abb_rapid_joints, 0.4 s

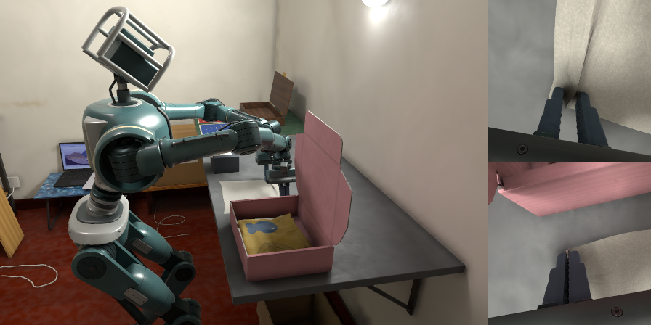R joints 98 -1 -122 62 -78 85 -32, 532 -70 16, 0 -38 -93, -100 0 0, 2. L joints 82 28 -89 79 83 -85 -39, 533 137 13, 1 0 -100, -100 0 -1, 17. Torso joints 311. Base. Camera 160 -1149 666, 19 90 -40, 98 -20 0
T_ROB_R: MoveAbsJ [98.4,-0.8,-122.5,62.0,-78.0,85.1,-31.5], vmax, fine, tool0;
T_ROB_R: g_MoveTo 2.1;
T_ROB_L: MoveAbsJ [81.7,28.4,-89.1,79.5,83.1,-85.3,-39.0], vmax, fine, tool0;
T_ROB_L: g_MoveTo 16.8;
Set_torso [311.1];
Set_base [0.0,0.0,0.0];

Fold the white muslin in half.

T_ROB_R: MoveAbsJ [98.2,-0.8,-122.6,61.8,-78.0,85.0,-31.6], vmax, fine, tool0;
T_ROB_R: g_MoveTo 5.1;
T_ROB_L: MoveAbsJ [81.4,28.7,-89.1,80.2,83.1,-85.3,-38.5], vmax, fine, tool0;
T_ROB_L: g_MoveTo 9.8;
